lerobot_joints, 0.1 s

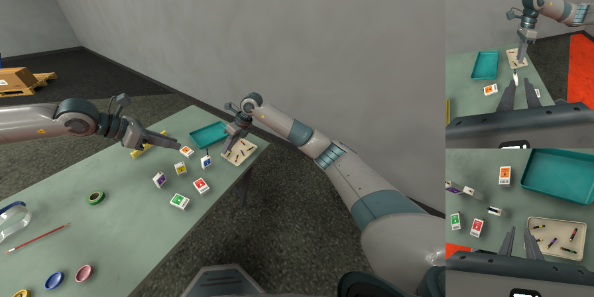R joints 63 27 -58 96 -106 92 19, 637 -61 94, 4 34 -94, 67 -71 -22, 26. L joints 107 62 -108 130 -88 36 -167, 541 140 237, 31 -66 -68, -84 -53 12, 24. Torso joints 735. Camera 137 -5 612, 70 -5 -71, -7 -100 0
{"right_j1.pos": 62.8, "right_j2.pos": 26.5, "right_j3.pos": -57.5, "right_j4.pos": 96.4, "right_j5.pos": -105.5, "right_j6.pos": 92.1, "right_j7.pos": 18.6, "right_grip.pos": 20, "left_j1.pos": 106.6, "left_j2.pos": 62.1, "left_j3.pos": -107.7, "left_j4.pos": 130.0, "left_j5.pos": -88.4, "left_j6.pos": 35.6, "left_j7.pos": -167.3, "left_grip.pos": 19, "t1.pos": 734.5}

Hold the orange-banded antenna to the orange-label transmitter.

{"right_j1.pos": 62.7, "right_j2.pos": 26.4, "right_j3.pos": -59.6, "right_j4.pos": 104.0, "right_j5.pos": -117.5, "right_j6.pos": 97.3, "right_j7.pos": 43.9, "right_grip.pos": 20, "left_j1.pos": 106.6, "left_j2.pos": 62.1, "left_j3.pos": -107.8, "left_j4.pos": 130.0, "left_j5.pos": -88.5, "left_j6.pos": 35.6, "left_j7.pos": -167.2, "left_grip.pos": 19, "t1.pos": 734.5}
